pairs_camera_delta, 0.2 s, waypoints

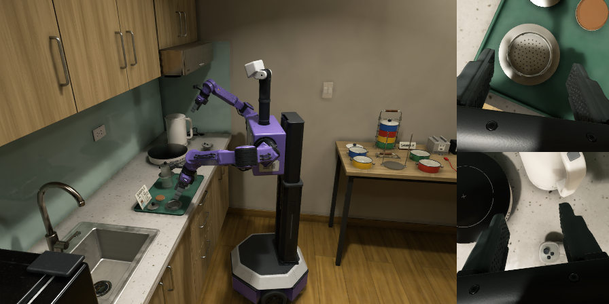R -236 -303 2172, -52 69 50, 33 -38 86, 55. L -262 206 1560, -47 83 30, -9 -39 92, 79. Base. Camera 1705, -2 -92 -39

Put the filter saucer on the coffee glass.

R: position x=+0 y=+0 z=+0 rotation rx=-0.1 ry=+0.0 rz=-0.1 | L: position x=-2 y=+4 z=+2 | base forward=+0 left=+0 turn_left=+0.0
